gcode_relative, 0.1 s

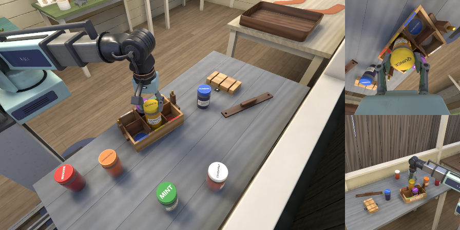R 277 -551 149, 0 0 -100, -55 84 0, 55. Base. Camera 10 -925 621, 46 46 -76, 66 -75 -6

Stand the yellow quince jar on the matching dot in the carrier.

G91 G1 X0.7 Y-0.3 Z-11.5 A0.0 B0.0 C0.0 S45.5
